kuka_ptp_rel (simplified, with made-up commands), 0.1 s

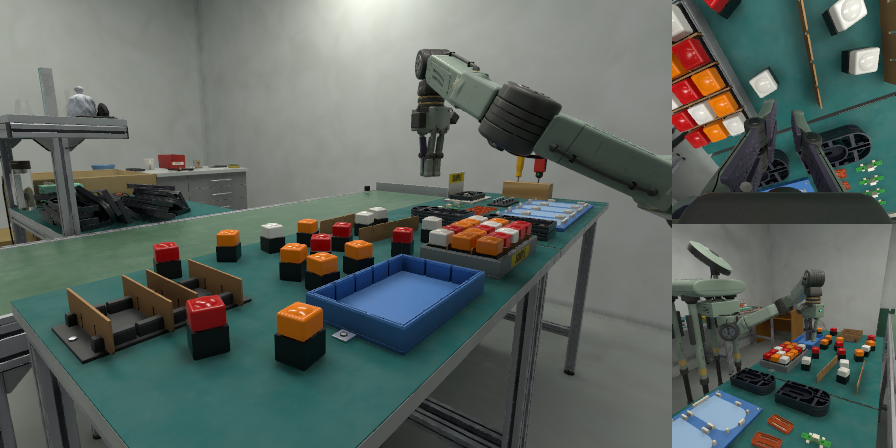R joints -43 111 71 78 -109 -111 -112, 757 0 177, -1 -1 -100, 94 -35 0, 17. Torso joints 520. Base. Camera 283 867 241, 66 -73 -21, -74 -67 0

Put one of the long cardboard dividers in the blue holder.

PTP_REL {A1 1.61, A2 -0.32, A3 1.67, A4 -4.95, A5 1.76, A6 0.15, A7 0.43}
